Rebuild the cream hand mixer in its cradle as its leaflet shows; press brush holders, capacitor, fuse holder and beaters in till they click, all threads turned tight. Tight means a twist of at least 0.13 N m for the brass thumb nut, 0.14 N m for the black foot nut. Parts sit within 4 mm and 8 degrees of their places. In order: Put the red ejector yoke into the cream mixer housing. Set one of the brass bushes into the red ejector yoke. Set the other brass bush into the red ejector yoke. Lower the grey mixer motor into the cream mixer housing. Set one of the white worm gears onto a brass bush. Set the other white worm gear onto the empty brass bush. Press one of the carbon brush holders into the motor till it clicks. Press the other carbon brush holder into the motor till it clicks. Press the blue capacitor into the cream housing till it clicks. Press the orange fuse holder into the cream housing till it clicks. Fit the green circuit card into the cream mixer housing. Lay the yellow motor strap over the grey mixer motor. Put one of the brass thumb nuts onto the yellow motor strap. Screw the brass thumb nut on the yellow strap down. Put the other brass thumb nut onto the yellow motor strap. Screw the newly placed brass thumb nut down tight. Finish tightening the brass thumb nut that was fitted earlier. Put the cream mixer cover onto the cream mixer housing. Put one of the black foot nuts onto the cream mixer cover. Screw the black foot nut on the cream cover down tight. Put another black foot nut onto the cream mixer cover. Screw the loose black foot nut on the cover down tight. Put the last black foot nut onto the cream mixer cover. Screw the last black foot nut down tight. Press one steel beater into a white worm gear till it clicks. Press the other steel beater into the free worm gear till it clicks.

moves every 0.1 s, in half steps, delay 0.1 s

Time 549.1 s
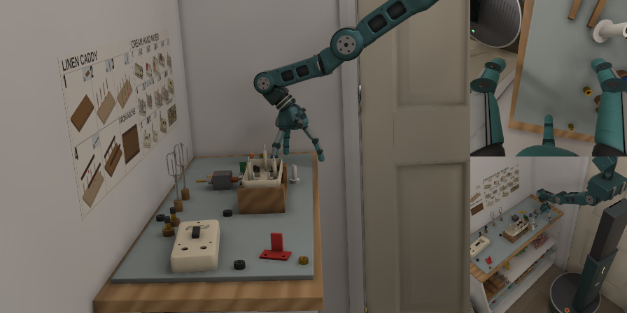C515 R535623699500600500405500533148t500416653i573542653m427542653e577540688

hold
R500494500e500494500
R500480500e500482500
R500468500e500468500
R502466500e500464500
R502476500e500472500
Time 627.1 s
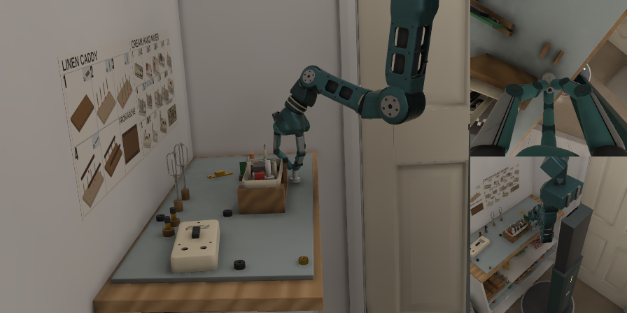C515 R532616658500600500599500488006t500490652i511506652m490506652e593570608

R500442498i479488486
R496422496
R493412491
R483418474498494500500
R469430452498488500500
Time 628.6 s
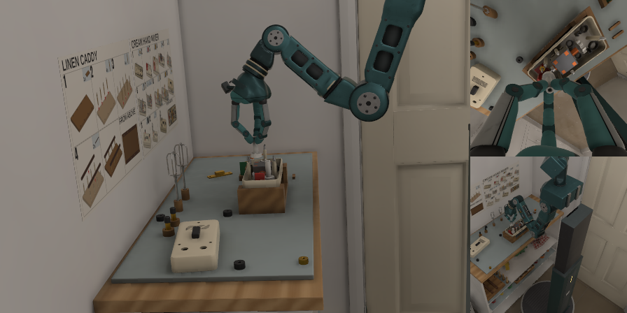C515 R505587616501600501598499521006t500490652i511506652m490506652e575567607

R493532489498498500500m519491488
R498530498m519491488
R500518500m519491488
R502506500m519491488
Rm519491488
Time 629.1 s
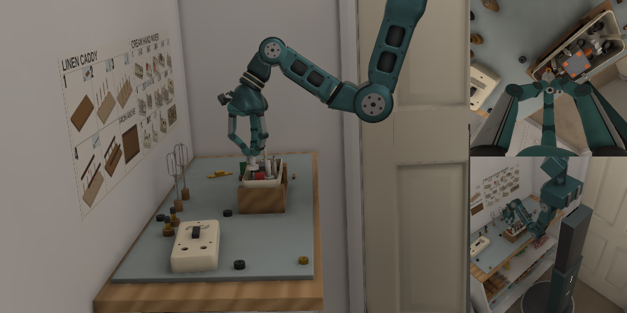C515 R503593613501600500597500522006t500490652i511506652m490506652e576567605

Rm519491488
R500500500502500500500m519491488
R498504500506500499500m519491488
R496508498510500497500i479488485m519491488
R496510496508500497500m519491488
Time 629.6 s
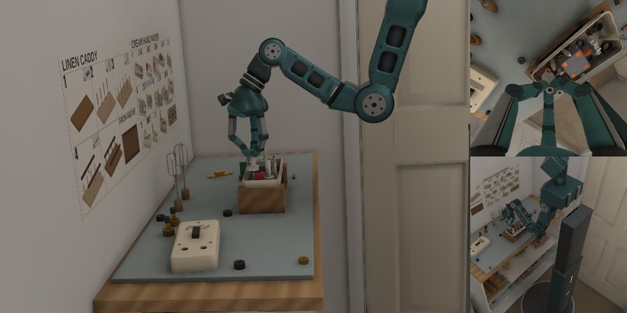C515 R503594613501600503597498522006t500490652i511506652m490506652e577567605

R498510498m519491488
R500510500m520491488
R500510500m520491488
R500516500m520492488
R500520500m520492488
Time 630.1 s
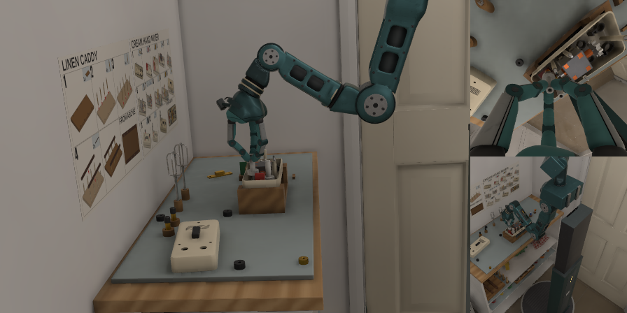C515 R503597613502600506597497522006t500490652i511506652m490506652e577567604

R500520500m520492488
R500518500m520492488
Rt501513493i478488485m520492488
Rt501513493m520492488
Rt501513493m520492488
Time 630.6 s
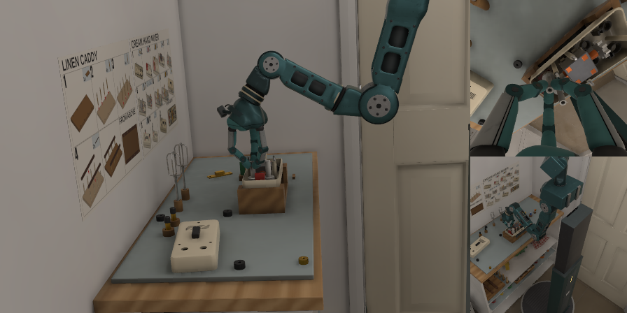C515 R503601613502600506597497522006t500490652i511506652m490506652e579568604

Rm520492488
Rt501510495i483491490m515494492
R500502500t500504498i494497497m505498497
Rt500499500i501500500m499500500
R500498500t500499500
R500492500t500498500i501501500m499501500
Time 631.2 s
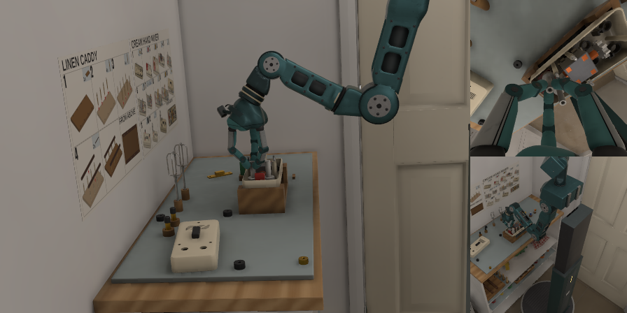C515 R503601613502600506597497522009t500489652i513507653m489506652e579568604

R500486500t500498500i501501500m498501500
R500480500t500494499i504503499m495503499
R500470500t500490500i508504499m492505500
R498464498i506504499
R487468495
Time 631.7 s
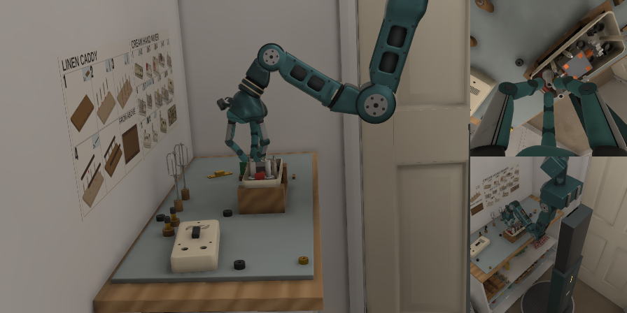C515 R503595613502600506597497522023t500480652i518510652m483510652e577567604

R471480489498500500500i501501500
R444502478496500502500
R421524467493500505500i500500501
R410536462493500507500
R408542460491500509500
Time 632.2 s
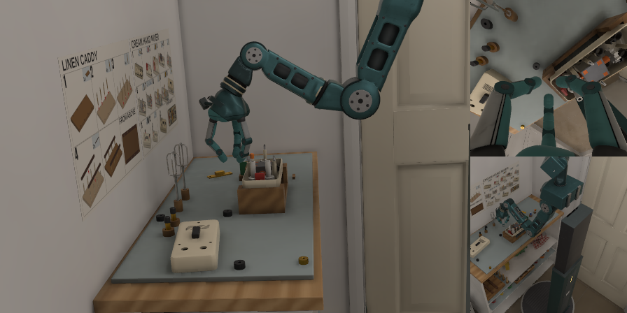C515 R489595607500600502597499522030t500477652i520512652m480512652e568564604

R408544462489500511500
R409544464489500511500
R410544462491500511500
R412544462493500509500
R425540470493500507500
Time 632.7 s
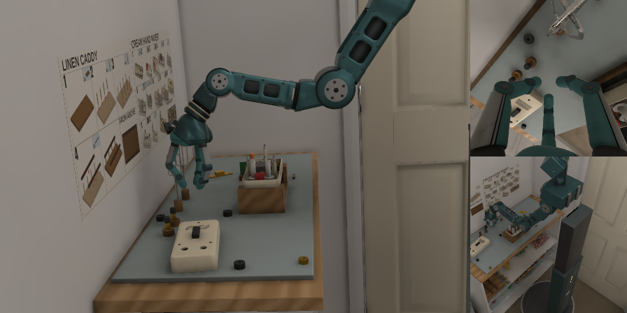C515 R464607597493600494597508522030t500477652i520512653m480512652e553557602

R440536475495500508500
R465530486497500506500
R487522495
hold
R500502500
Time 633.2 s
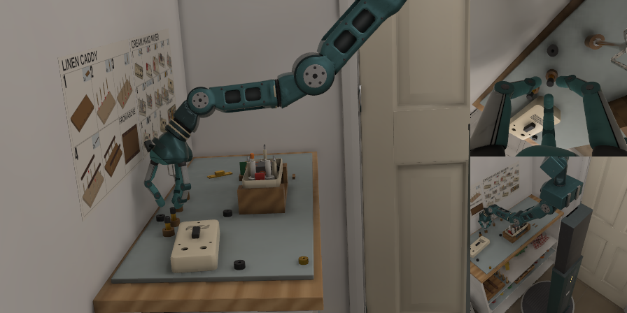C515 R454615592490599491597511522030t500477652i520512653m480512652e541548601

hold
hold
R500514500t500504500i495497500m504498500
R502526500
R502522502t500505500i495497500m504498500
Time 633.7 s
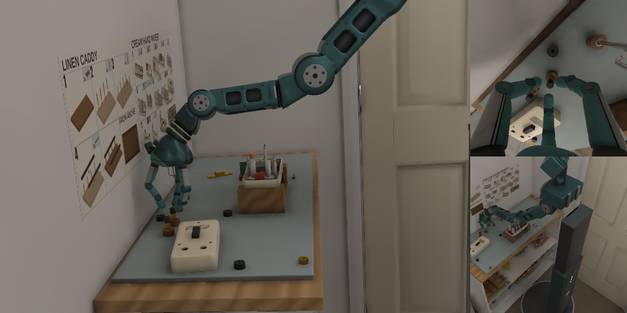C515 R454617592490599490597512522026t500479652i518511653m481511652e541547601

R500510502t500505500i495497499m504498500
Rt500504500i495497499m504498500
Rt500504500i495497500m504498500
Rt500505500i496498500m504497500
Ri496498500m504497500
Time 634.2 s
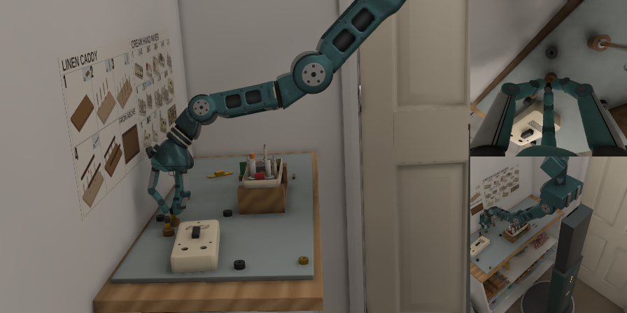C515 R454619592490599491597512522013t500485652i511507653m486508653e540547601

Rt500504498i494496497m507496497
Rt500514492i480489487m520489487
R500502498t500524484i470483474m530483475
Rt500526483i467481471m533481472
R500494500i468482472
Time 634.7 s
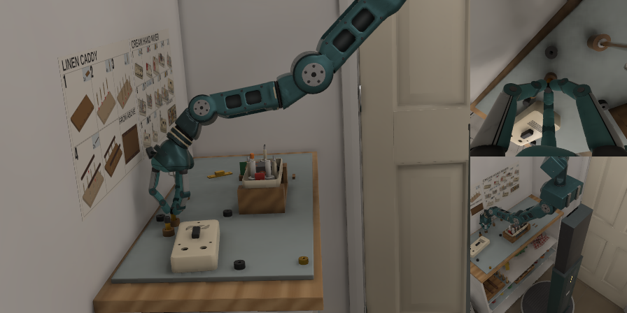C515 R454619592490599491597512522007t500488651i509505652m488507652e541547601

R500484500i469482473
R500476500
R500472500
R502472502
R507474507
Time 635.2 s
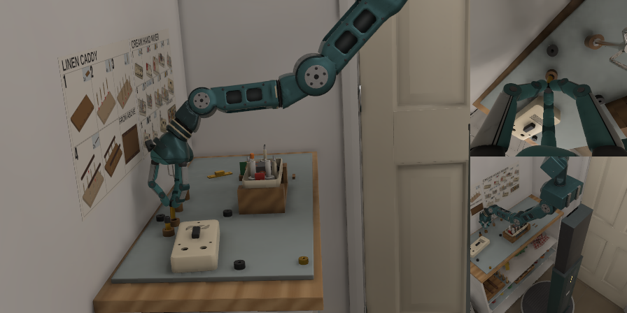C515 R454614592490599491597512522007t500488651i509505651m488507652e542548601

R526472523
R546466541
R562460557
R571458566500498500500
R575460570500492498500
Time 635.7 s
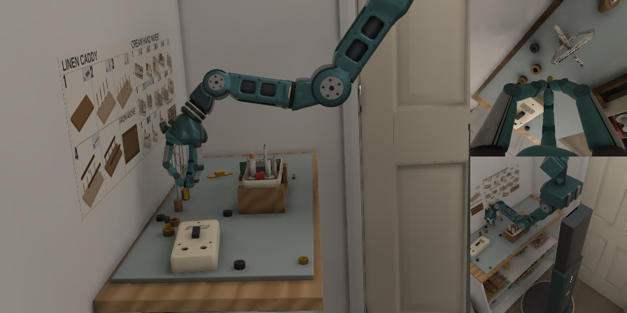C515 R464605602489599491597513522007t500488651i509505651m488507652e552556604

R577460571502484496500
R577462569504472496500
R577464569505464494500
R579466569505460494500
R579468571505458494500
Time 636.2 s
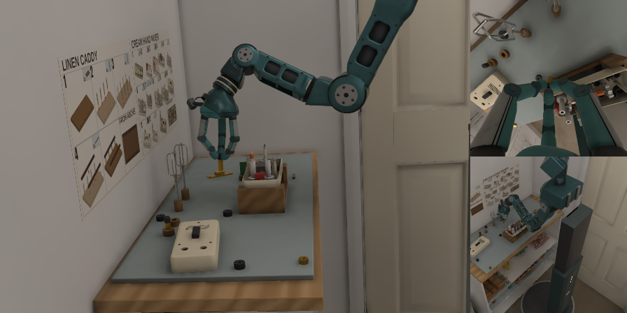C515 R485594621493599492590510543007t500488651i509505651m488507652e563562612

R581472571505460494500
R577478567505466494500
R561494551502476496500
R537512532500486496500
R516526516
